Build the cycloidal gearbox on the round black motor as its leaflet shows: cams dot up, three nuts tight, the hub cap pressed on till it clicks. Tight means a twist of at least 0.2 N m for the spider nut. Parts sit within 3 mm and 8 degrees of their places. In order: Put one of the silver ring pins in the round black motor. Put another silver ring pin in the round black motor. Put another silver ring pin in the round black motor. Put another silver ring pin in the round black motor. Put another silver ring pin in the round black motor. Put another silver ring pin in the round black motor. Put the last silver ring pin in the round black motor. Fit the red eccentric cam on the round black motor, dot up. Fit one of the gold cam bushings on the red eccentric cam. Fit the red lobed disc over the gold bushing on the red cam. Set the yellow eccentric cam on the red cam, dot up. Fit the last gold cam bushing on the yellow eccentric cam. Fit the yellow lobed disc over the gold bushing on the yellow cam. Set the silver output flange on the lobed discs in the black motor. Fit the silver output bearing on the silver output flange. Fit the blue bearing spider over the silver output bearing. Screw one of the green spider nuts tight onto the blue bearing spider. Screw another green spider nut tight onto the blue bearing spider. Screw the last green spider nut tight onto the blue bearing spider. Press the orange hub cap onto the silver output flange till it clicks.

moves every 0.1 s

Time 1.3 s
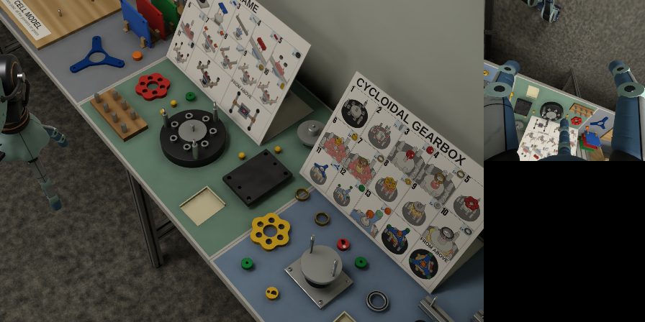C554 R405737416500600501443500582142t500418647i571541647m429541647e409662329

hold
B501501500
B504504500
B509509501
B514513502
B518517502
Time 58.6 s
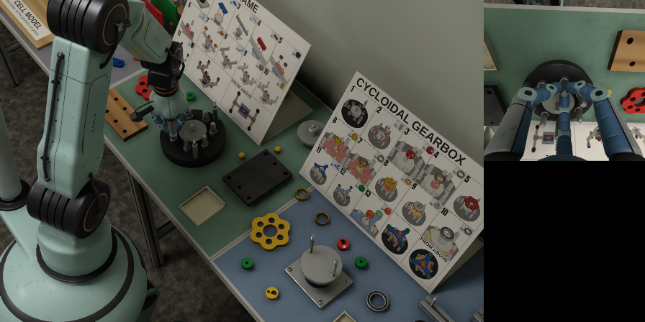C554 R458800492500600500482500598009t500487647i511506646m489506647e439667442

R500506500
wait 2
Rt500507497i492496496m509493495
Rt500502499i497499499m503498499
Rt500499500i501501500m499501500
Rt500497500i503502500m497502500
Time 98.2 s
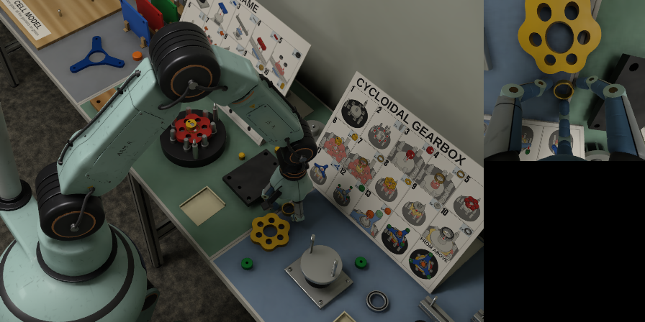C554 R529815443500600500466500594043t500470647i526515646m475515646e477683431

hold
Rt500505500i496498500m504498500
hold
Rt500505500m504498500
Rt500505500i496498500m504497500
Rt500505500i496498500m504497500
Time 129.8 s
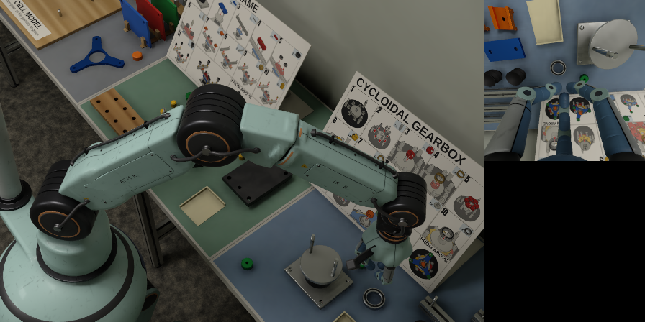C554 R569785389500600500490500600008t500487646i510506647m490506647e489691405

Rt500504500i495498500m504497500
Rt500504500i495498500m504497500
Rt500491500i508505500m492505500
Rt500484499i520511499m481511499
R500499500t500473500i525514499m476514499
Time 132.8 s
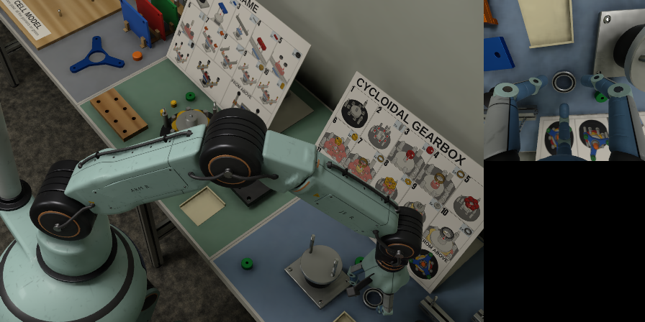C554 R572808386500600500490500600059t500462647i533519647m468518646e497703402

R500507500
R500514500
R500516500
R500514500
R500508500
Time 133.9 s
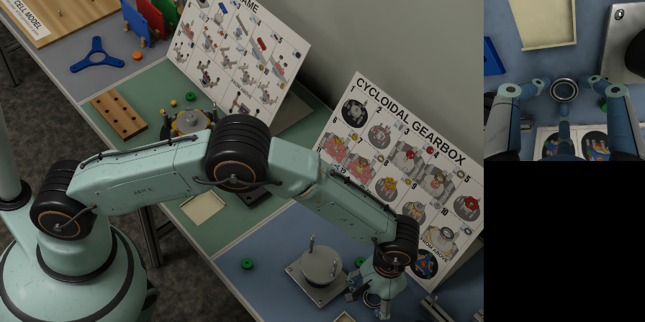C554 R572814386500600500490500600050t500467647i528517647m472516646e499706402

Rt500505500i496497500m504498500
Rt500505500i495498500m504498500
Rt500501500i498499500m501499500
Rt500505498i493496498m506496498
Rt500510496i488493495m512493495
Rt500512495i486492493m514491494
R500498500t500511496i487492494
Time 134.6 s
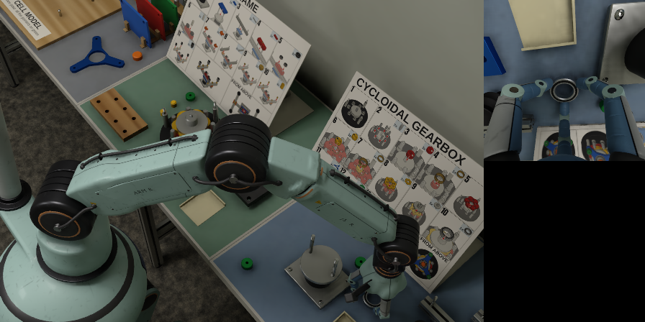C554 R572814386500600500490500600042t500471646i524514646m474515646e499706402

R500490500
R500479500
R500463500
R498449501
R493442507
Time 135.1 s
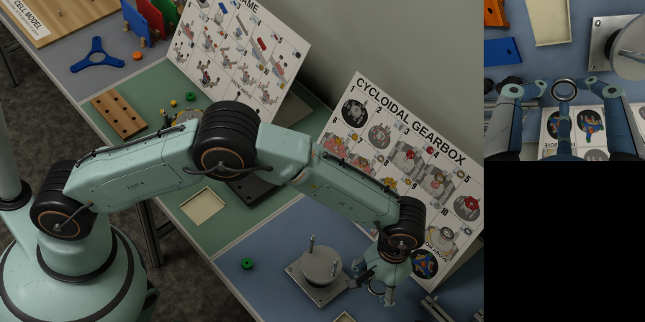C554 R571796386501600500490500600042t500471646i524514646m474515646e494699403

R487441514
R477450525
R468463535
R461476542
R457490545
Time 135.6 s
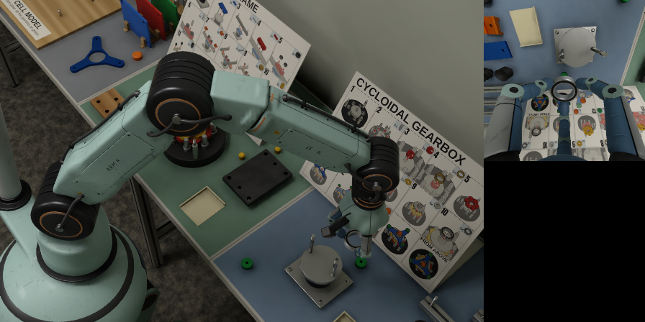C554 R556775403501600500490500600042t500471646i524514646m474515646e477680411

R455498548
R456500548
R456502547
R457504546500500501500
R456505547
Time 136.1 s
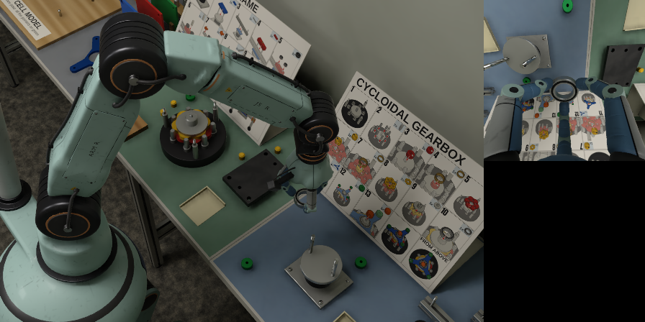C554 R532776429501600499491501600042t500471646i524514646m474515646e459669421

R456504547
R456504547
R456505547
R458505546
R457505547
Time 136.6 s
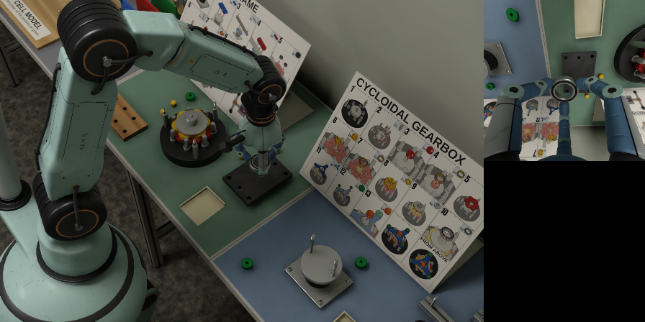C554 R509779454501600499491501600042t500471646i524514646m474515646e445664425

R456505547
R456504547
R458504547
R458505547
R458505546
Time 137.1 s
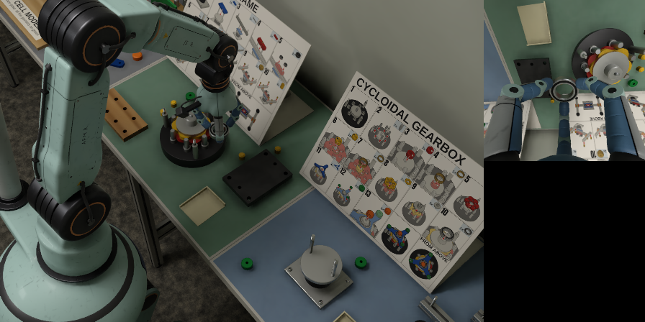C554 R488781477501600499491501600042t500471646i524514646m474515646e439663429

R459505545
R464507540
R471509532
R481511521
R490512512
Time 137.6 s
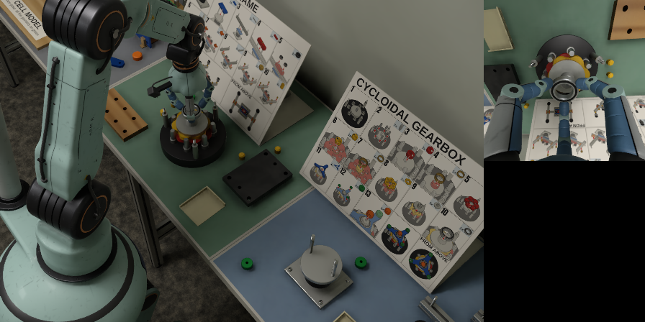C554 R470785496501600500491500600042t500471646i524514646m474515646e439665437

R497508505
hold
R500500500i489491495m515492494
hold
R500501500
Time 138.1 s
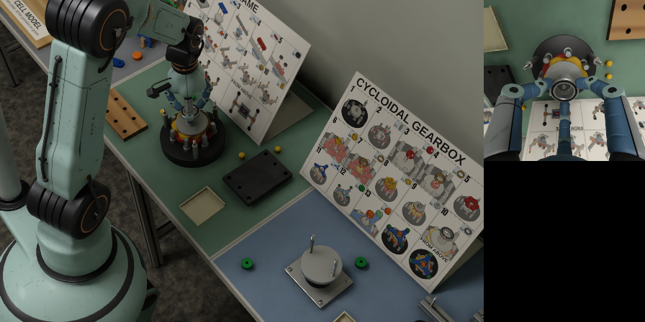C554 R469787497500600500491500600042t500471646i525514646m475515646e440666439

R501504500
R501506500
R501507500i487493495m513491494
R500507500
R500509500
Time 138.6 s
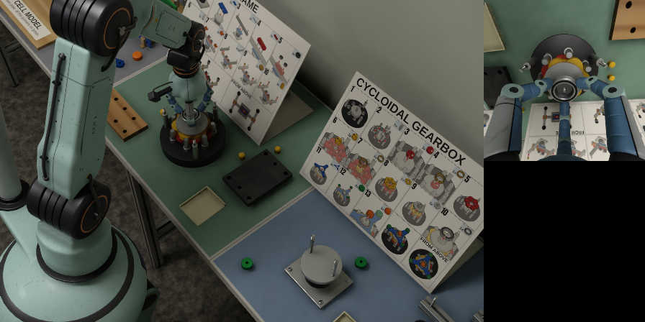C554 R470790497500600500491500600042t500471646i525514646m475515646e441667441

R500511500
R500511500
R500509500
R499505500
hold
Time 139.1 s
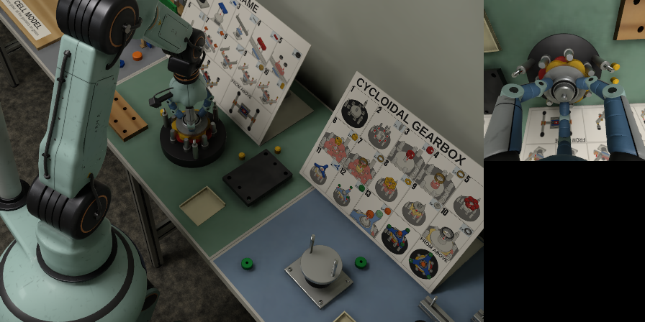C554 R470795497500600500490500600042t500471646i525514646m475515646e443668444

R500500500
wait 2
Rt500508497i490494496m510493496
Rt500503499i497498499m503498499
Rt500499500i501501500m499501500
Rt500497500i503502500m498502500
Rt500495500i504502500m496502500
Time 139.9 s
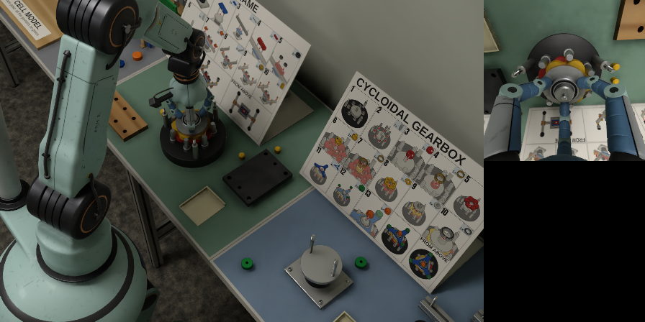C554 R470795497500600500490500600048t500468646i527515646m472516646e443669444

Rt500489500i509506500m490505500
Rt500491500i508505500m492504500
Rt500495500
hold
hold
R500499500
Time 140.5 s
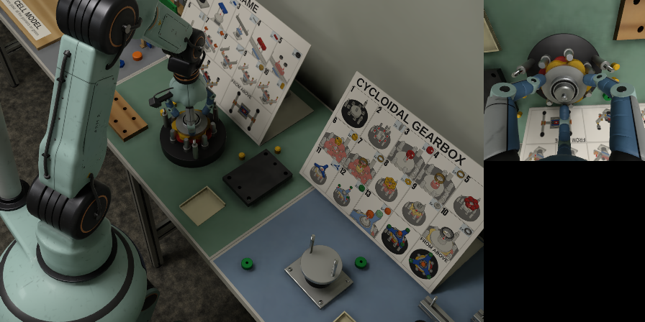C554 R470795497500600500490500600067t500459646i536521646m464521646e443668444

R500492500
R498483501
R491476509
R482475520
R471486532499499500500
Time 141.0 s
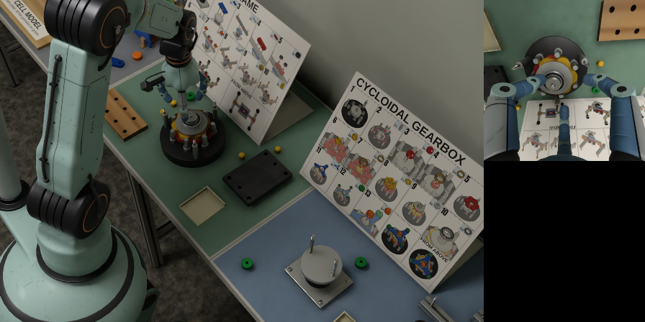C554 R464785503500600500490500600067t500459646i536521646m464521646e439666440

R462498540
R459506543500499500500
R459509544
R459512544501499501500
R460514543
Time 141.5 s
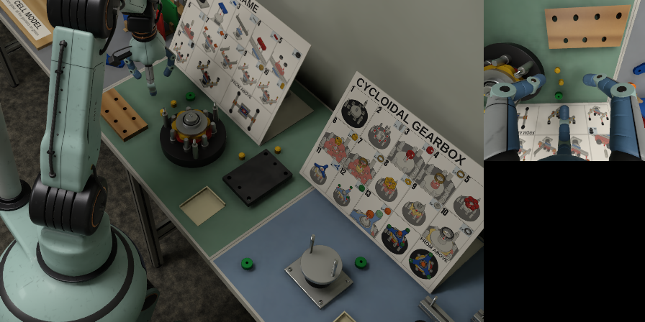C554 R442789526500600499489501599067t500459646i536521646m464521646e435672455

R460516543501499501500
R460516543
R459516543501499500500
R460515542501498500500
R459515544
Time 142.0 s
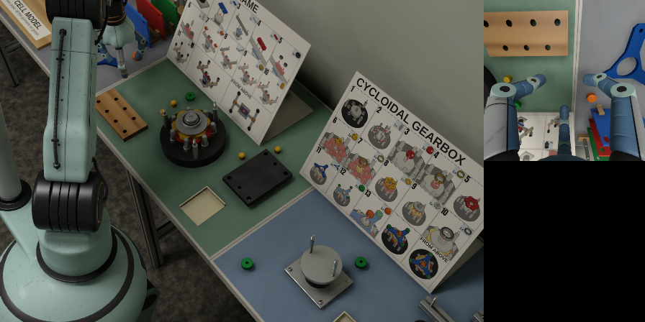C554 R420797549501600499486501599067t500459646i536521646m464521646e426685475

R460515543
R461516542501499501500
R463515540
R468514535
R475514528
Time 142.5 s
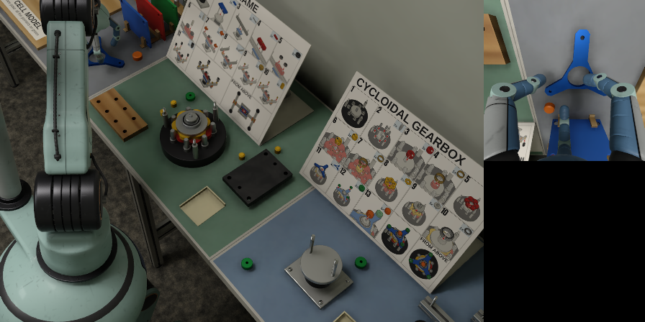C554 R400805570500600499486501599067t500459646i536521646m464521646e414705490

R483514519501499500500
R491512510
R496507504
hold
hold
hold
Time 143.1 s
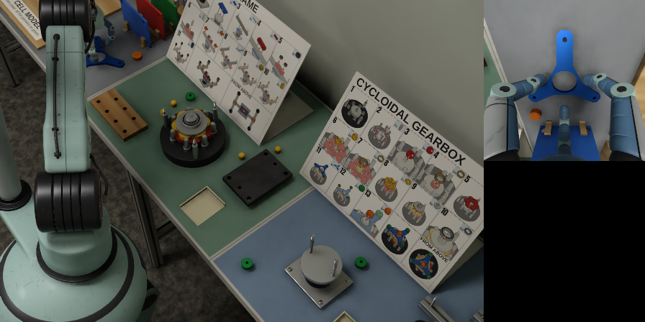C554 R397809574500600500485500599067t500459646i536521646m464521646e411713494

R500506500
R498512500500501500500
R498514500
R499512500
R501508500
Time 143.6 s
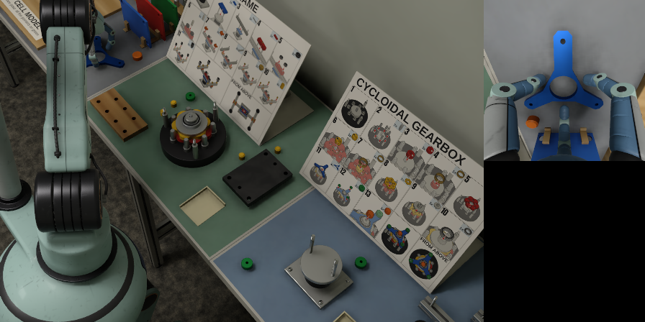C554 R396813574500600500486500599067t500459646i536521646m464521646e411716495

hold
R500500500
hold
Rt500505500i496498500m504498500
hold
Rt500505500i496498500
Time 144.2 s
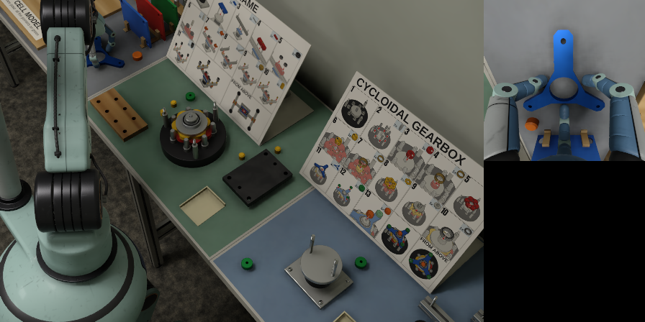C554 R396815574500600500486500599061t500463647i533519646m466520646e411716495

Rt500505500i496498500m504498500
Rt500502500i496498500m504498500
Rt500499500i496497500m504498500
Rt500501500i499499500m501499500
Rt500508498i492495498m508495498
Rt500515496i484491494m516491495
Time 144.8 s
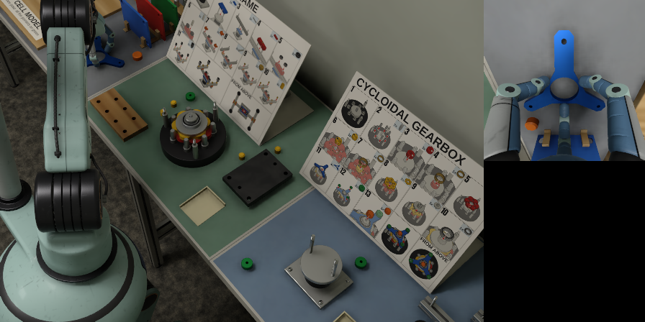C554 R396815574500600500486500599053t500466646i529517647m470518646e411716495

Rt500517494i480489491m520488492
Rt500510497i487493495m513493495
Rt500508498i489494497m511494497
Rt500509498i488493496m512493496
Rt500510497i487493495m513493495
Rt500511496i486492494m514492494
R500502500i485491494m515491494
R500496500t500512495i484491493m516491493
R501488499t500513495i483490492m518490492
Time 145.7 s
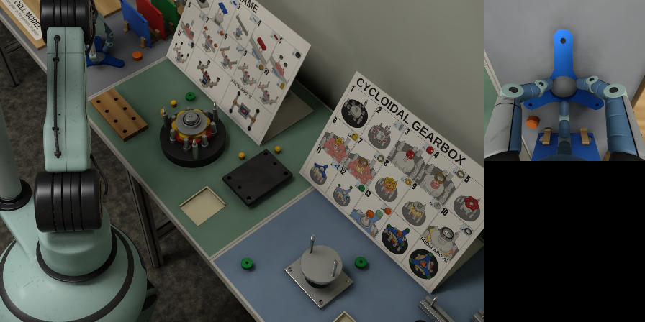C554 R396813574500600500485500599043t500472645i525515645m474515646e411715495

R505476494500502500500
R512469487500504500500
R523472476500508500500
R532478466500511500500
R536482462499513500500
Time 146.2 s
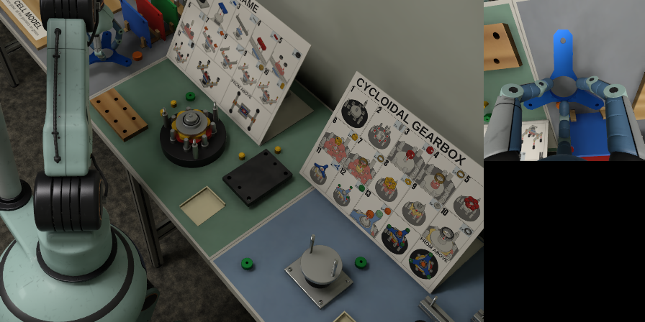C554 R407800562500600501499499600043t500472646i525515645m474515646e417699486

R537483462499515500500
R536484462499516500500
R536483462499517500500
R536484462499517500500
R536484462499517500500
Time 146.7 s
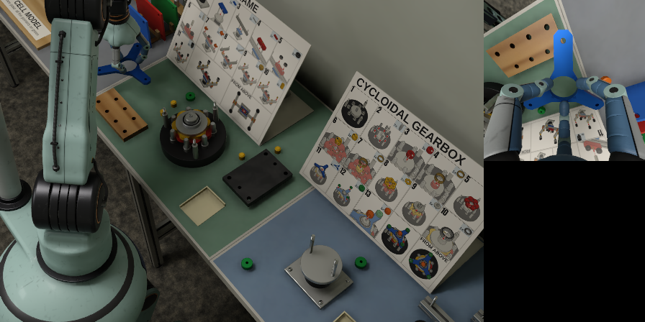C554 R427791541499600501529500596043t500472646i525515645m474515646e428681470

R536484462499518499500
R536485463499518499500
R536487463499518500500
R537489461499517500500
R537492461499516500500
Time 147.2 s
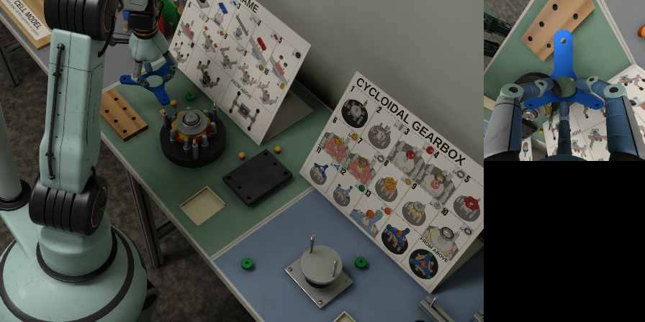C554 R447784521499600500559500581043t500472646i525515645m474515646e434670452

R537495462499516499500
R537496463499515499500
R536497463500513500500
R531500467500510500500
R525504474499507499500
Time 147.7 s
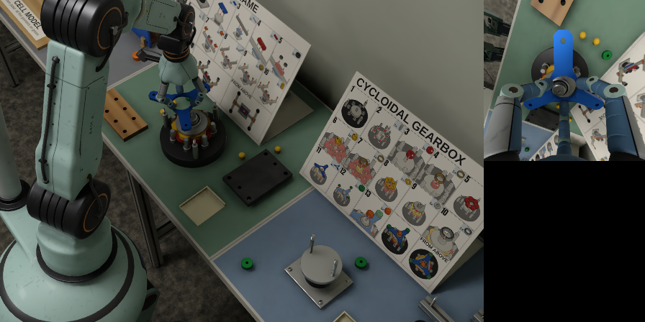C554 R466783501499600501576500565043t500472646i525515645m474515646e438665439

R517507484499504499500
R509508492499502499500
R504506497
R501502499500500500500
R500500500500500500500
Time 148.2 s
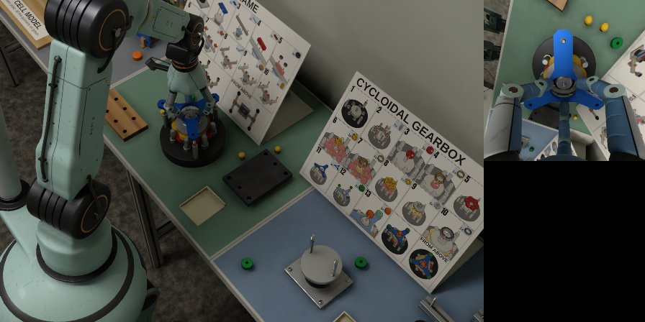C554 R470786498500600500578500562043t500472646i525515645m474515646e439666438

hold
hold
R500503500
R501506500
R501507500500501500500
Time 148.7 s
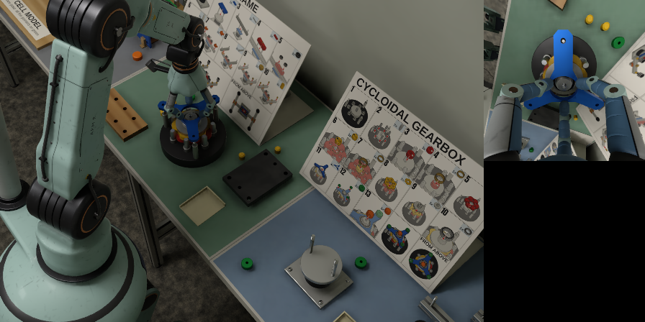C554 R470787498500600500578500562043t500472646i525515645m474515646e440666439

R501507500
R500509500
R500510500
R500510500
R500509500
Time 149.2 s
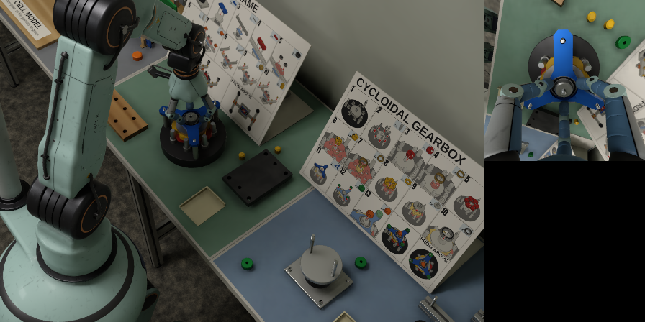C554 R470793498500600500579500562043t500472646i525515645m474515646e442668442

R500506500
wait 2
Rt500511496i485491494m515491494
Rt500502499i495497498m506497498
Rt500491501i506504501m495503501
Rt500487501i510506501m491506501
Rt500486501i512507501m489507501
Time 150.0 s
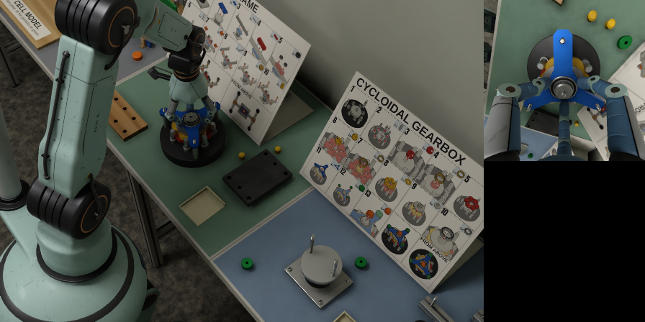C554 R470793498500600500579500562053t500465646i529517646m471517646e442668443

Ri507504501
Rt500498500m497501500
Rt500501500
R500495500
R500486500m501500500
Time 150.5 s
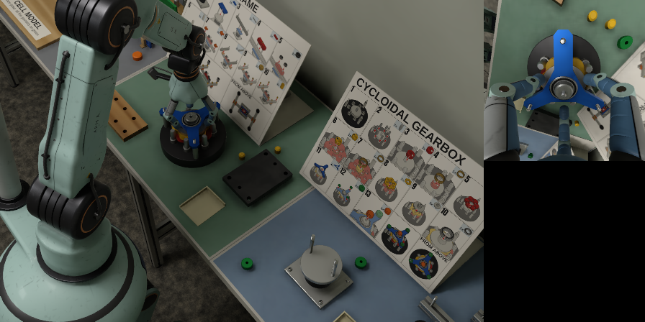C554 R470793498500600500579500562068t500458646i536521647m463521646e442668443

R507479493500499500500
R520477481500497500500
R533482470500495500500
R542491462500494500500
R545497459499493500500
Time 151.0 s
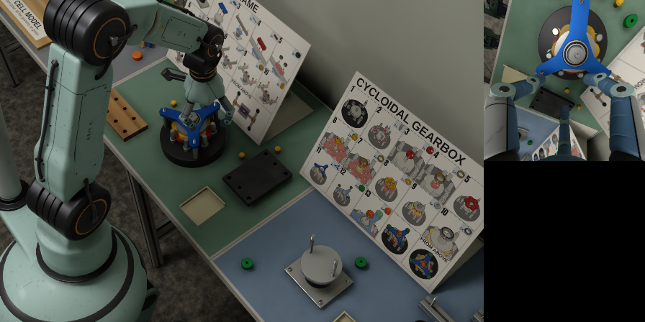C554 R483783486500600501575500567068t500458646i536521647m464521647e441664433

R547498458499491500500
R548499458500491500500
R548499457500491499500
R547499457499490499500
R547499457499489499500
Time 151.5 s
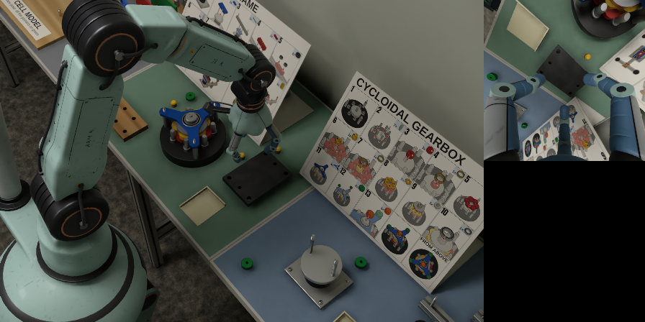C554 R508782463499600501562500578068t500458646i536521647m464521647e448666429

R548500458499490499500
R548500457499490499500
R548499457499490499500
R548499457499490499500
R548499457499490500500
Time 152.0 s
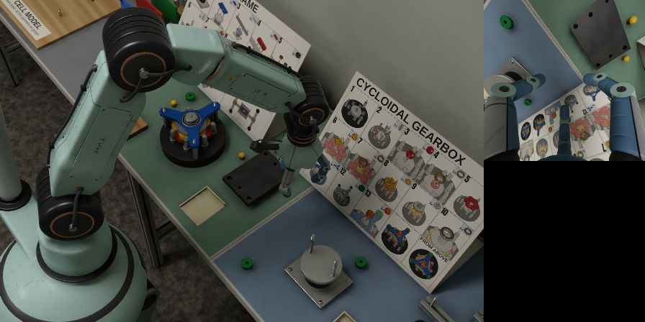C554 R534782439500600501547499589068t500458646i536521647m464521647e462671425

R548499457499490500500
R548502458500491499500
R548506458500492499500
R545513460499493499500
R542522463499493499500
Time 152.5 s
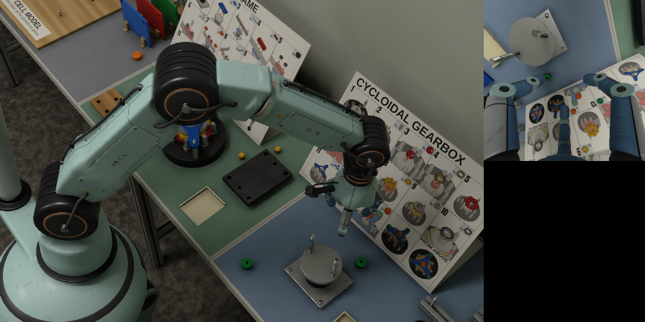C554 R559784416499600501532500595068t500458646i536521647m464521647e481683417

R531530473499495499500
R516538486
R504536497
R500527501
R500516501
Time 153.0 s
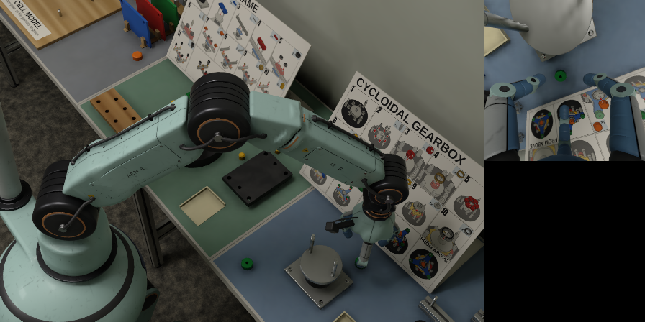C554 R567801409499600500527500596068t500458646i536521647m464521647e491694414

R500506500
hold
hold
hold
R500502499t500512500i489494500m510494500
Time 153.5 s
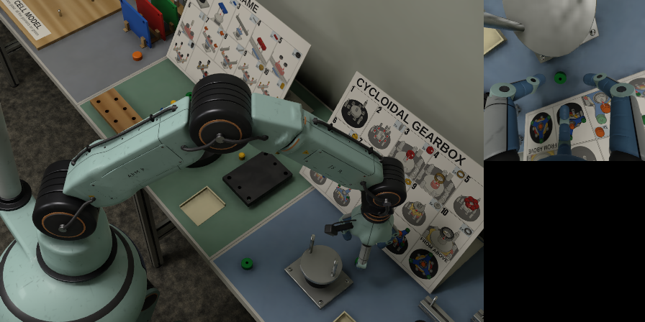C554 R567802409500600500527500596067t500459646i536521647m465521647e492695414

R500504498
R500505498t500512500i489494500m510494500
R501506499t500504499i495497498m505497499
R501506499t500513496i484490493m516491494
R500505498t500504499i494497498m505497498
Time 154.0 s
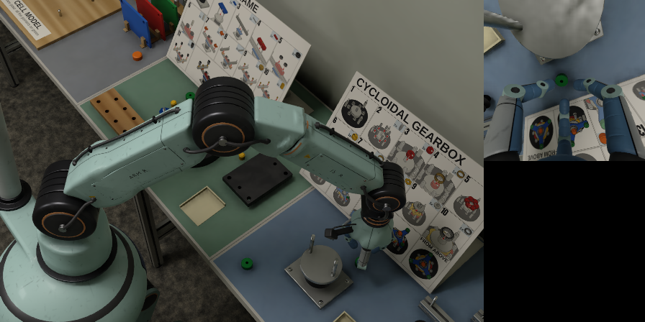C554 R567805408500600500527500596034t500475645i521512645m479513645e493696413

R500504498t500512496i485491494m515491494
R500505498t500501501i499500501m501499501
R500505498t500495503i507504504m493504504
R500506499
R500509499
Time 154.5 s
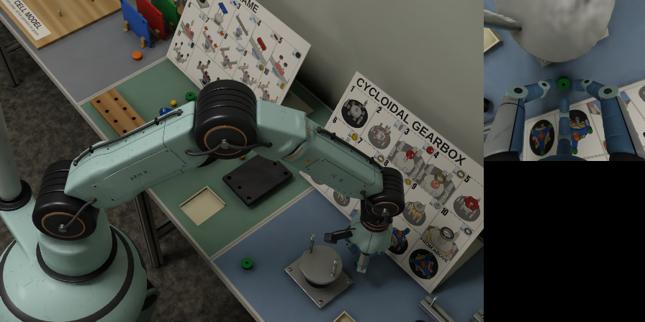C554 R567808407500600500527500596030t500476646i519511646m480511646e494697413

R500512499t500498500
R500514499
R500514500
R500509500
Ri501500500
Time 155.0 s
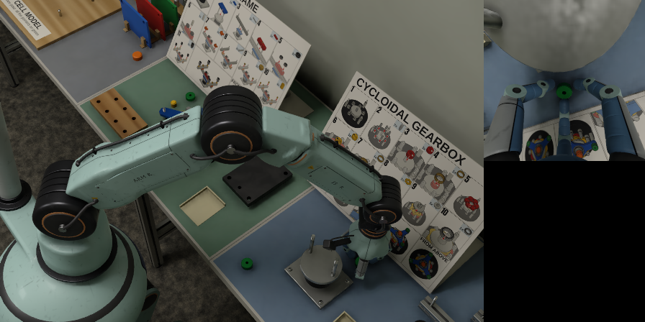C554 R567814407500600500527500596035t500474646i522513647m478513647e496701413

hold
hold
Rt500505500i495497500m505497500
hold
Rt500505500m505497500
Rt500505500i495497500m505497500
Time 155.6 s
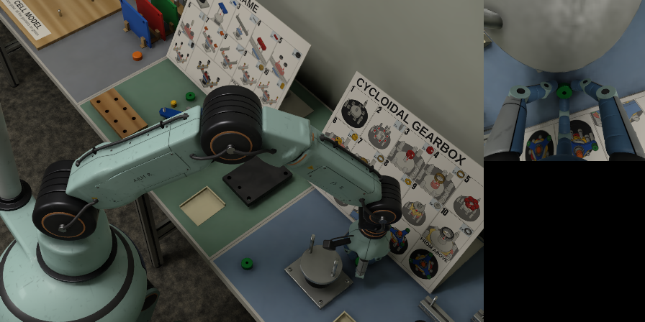C554 R567814407500600500527500596026t500479646i518510647m482510647e496701413

Rt500505500i495497500m505497500
Rt500499500i495497500m501499500
Rt500503498i495497497m506497497
Rt500508496i490494494m511494494
Ri491495494
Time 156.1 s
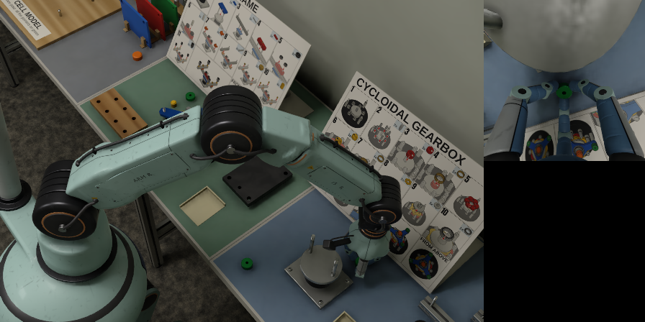C554 R567814407500600500527500596021t500481646i515508647m484509647e496701413

hold
R500495500m510494495
R500487500
R499473501i491496496
R499458502
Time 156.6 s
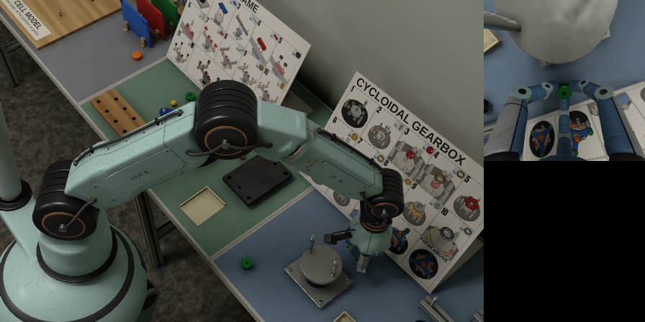C554 R567806407500600500527500596020t500481646i515508646m484509647e494698413

R490457512500493500500
R476469529500483500500
R465482542500475501500t500509496i489495495m511493494
R462490547500470501500t500510496i488494494m513492493
R461494548501466501500t500511495i487494493m514492492
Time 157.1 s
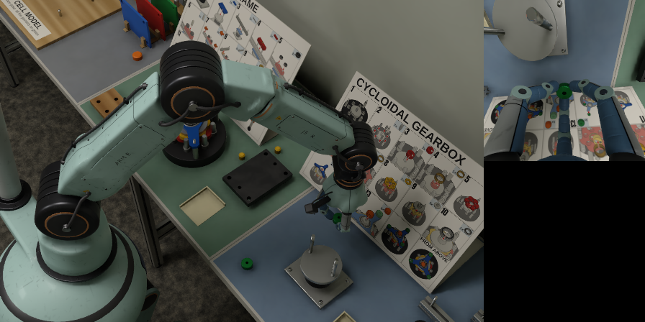C554 R552793426501600499487501599020t500482646i515508646m484509647e480683420

R461495547501464501500
R460495548500461501500m514491492
R461495548500460500500t500510496
R461495548501458500500
R461495547501458501500
